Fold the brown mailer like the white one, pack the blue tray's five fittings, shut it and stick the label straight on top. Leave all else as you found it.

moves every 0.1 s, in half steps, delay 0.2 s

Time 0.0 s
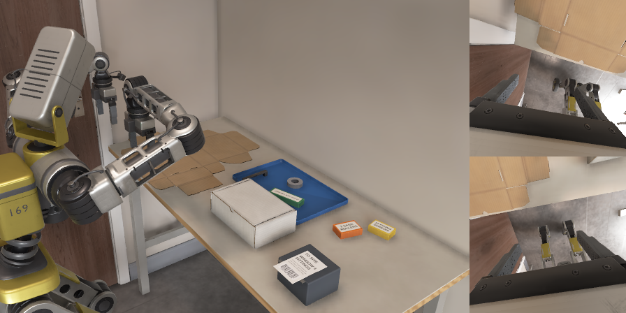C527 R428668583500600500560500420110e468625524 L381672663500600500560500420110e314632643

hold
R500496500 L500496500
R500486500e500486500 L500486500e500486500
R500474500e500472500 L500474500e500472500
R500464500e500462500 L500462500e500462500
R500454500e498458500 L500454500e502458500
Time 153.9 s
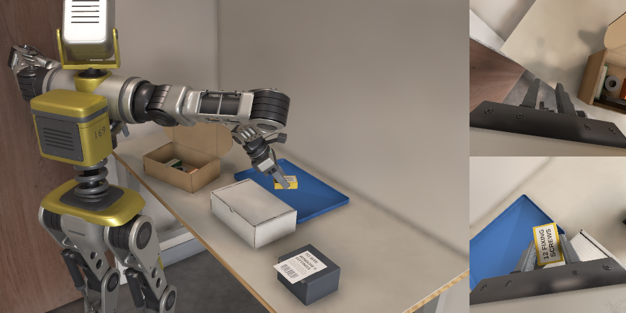C527 R539684567561579503505500400044e520601507 L396685658519592534584502446031e318612651

R453500574502482500500
R450500567502482500500
R446500565500484500500
R430500564500484500500
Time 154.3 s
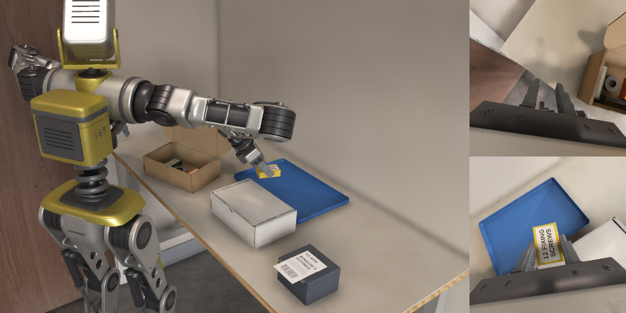C527 R528684585559579515523500403044e525615517 L396685658519592534584502446031e318612651

R414500562500484500500
R406500561500486500500e491578598
R407500557500486500500
R416500544500484500500
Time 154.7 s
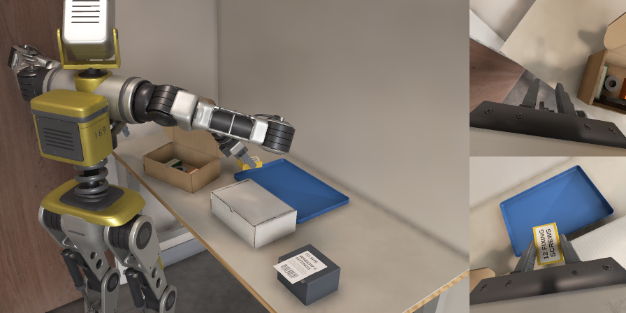C527 R512684599557579522536500407044e527631532 L396685658519592534584502446031e318612651

R425500530500484500500
R430500525502484500500
R436500524502482500500
R462502525500478500500
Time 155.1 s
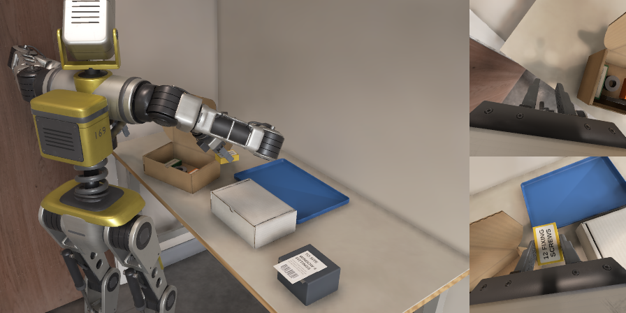C527 R494684609554579528546500411044e522644551 L396685658519592534584502446031e318612651

R485502525500474500500
R473502525500472500500e502490513
R448500524500470500500
R431500521500472500500
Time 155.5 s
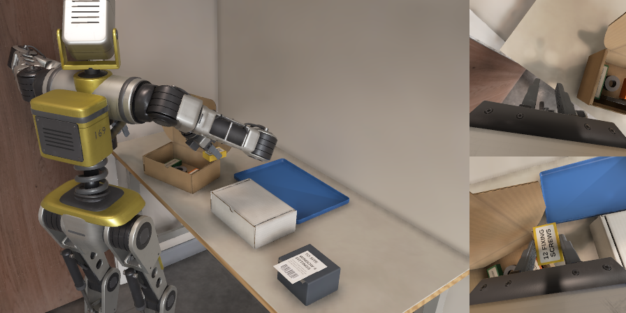C527 R484685615549579537560500420044e519648557 L396685658519592534584502446031e318612651

R427506518500474500500
R438528522500478500500
R454554525500484502500e476522520
R476574516e485520501
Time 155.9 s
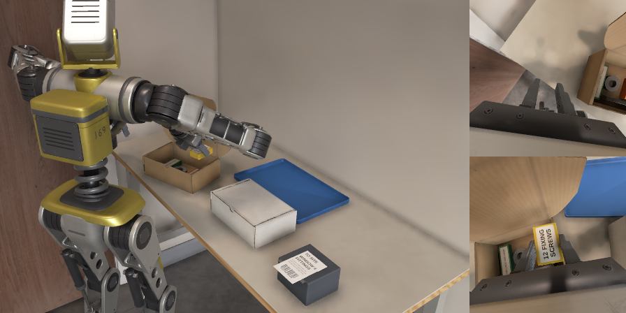C527 R471685620540579547576500435044e514651566 L396685658519592534584502446031e318612651

R493580505e491520486
R500568498e493518484
R500550498500498500500
R500526498
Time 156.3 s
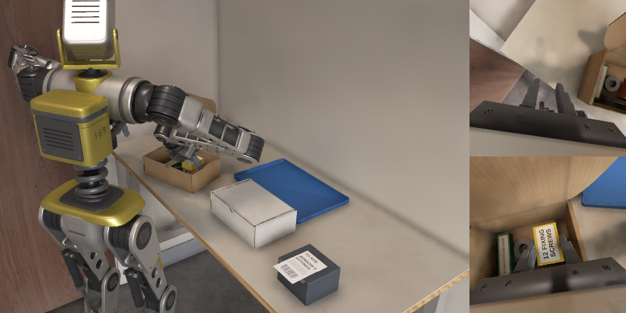C527 R465700624536579549580500440044e510656567 L396685658519592534584502446031e318612651

hold
hold
hold
R500500500500500500510 L511492508498528500500
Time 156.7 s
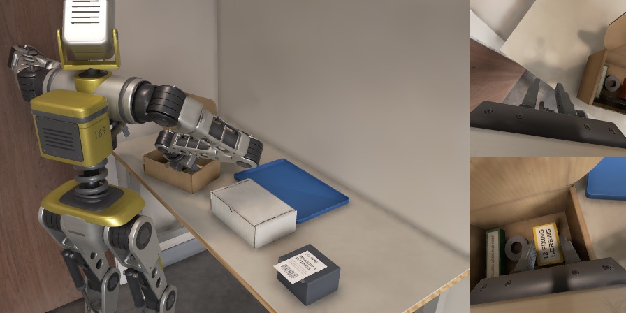C527 R465707623536579550581500441044e510657565 L396685658519592534584502446031e318612651

R500492500500500500509 L522484515496556497527
R500454500 L523480517498566498500
R502416500 L524480515498568498500
R509412494498490500500e525462505 L524480513498568498500
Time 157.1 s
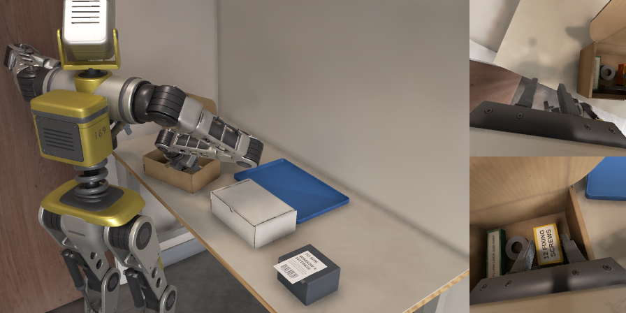C527 R465705623536579549581500441053e510657565 L399683660528592526567500425055e315610650

R520430490498474500500e545444480 L524480515498568498500
R538460502496454499500 L522480515498568498500
R555486511494440501500 L522480513498566498500
R569496493492436500500 L520480512498564498500
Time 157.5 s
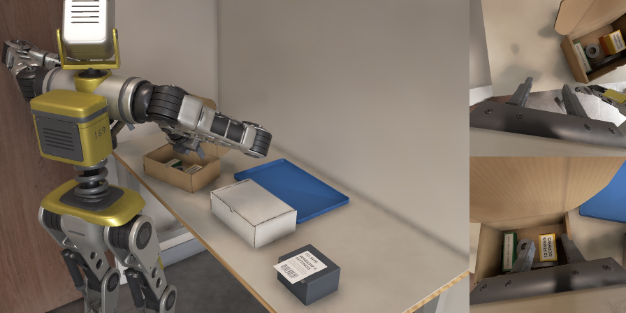C527 R468688622529580553588500453053e516649565 L404678663538592507521498402058e314607649

R576498466494436501500 L516482511498562498500
R562492447495440503500 L514484511498558498500
R541486437496444501500 L515488509498556498500e537502518
R527482438494446501496 L517490516498550500500e545500519
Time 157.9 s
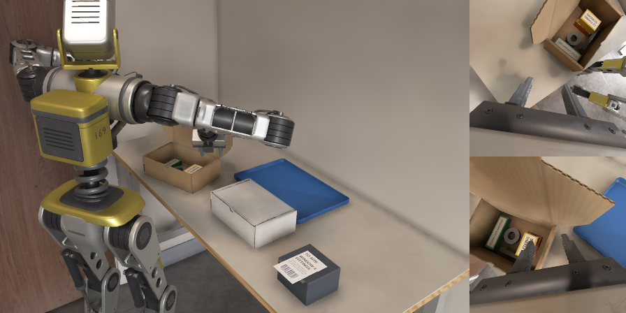C527 R483687618502583556600499499053e528628538 L408674666539591487474497403058e319607652

R520474449494446501500 L525490527500536500500e553502519
R516468460496446501496e491480465 L534494535500526500500e557504520
R524464474494444501500e491484474 L544496546500516498500e566506519
R537458489494440501496 L556500556
